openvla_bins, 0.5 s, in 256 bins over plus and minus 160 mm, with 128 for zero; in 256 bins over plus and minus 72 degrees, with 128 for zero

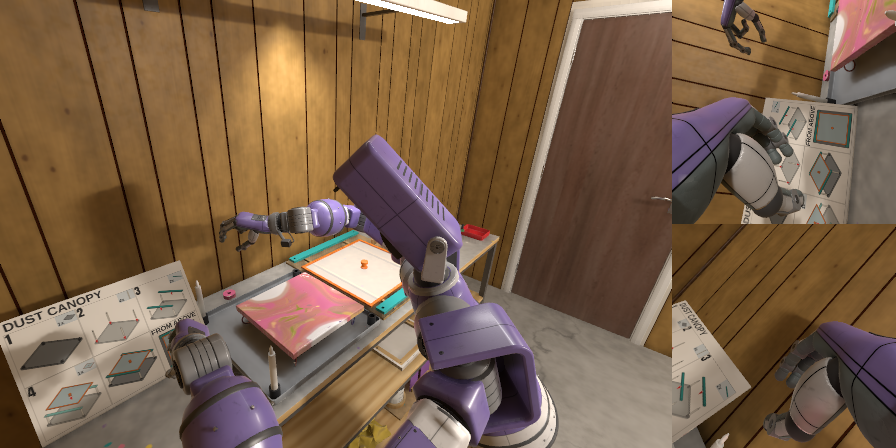R -310 55 983, -66 62 42, -75 -60 -29, 38, tips 15 20 124, 24 73 125, 6 73 125, -10 40 66. L -323 273 668, -66 62 42, 5 60 -80, 37, tips 15 -21 124, 24 -73 125, 6 -73 125, -10 -40 66. Base. Camera 1644, 1 -92 -40

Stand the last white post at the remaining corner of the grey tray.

128 128 128 127 128 128 99 128 128 128 128 128 128 128 128 128 128 128 128 128 128 128 128 128 128 99 128 128 128 128 128 128 128 128 128 128 128 128 89 83 105
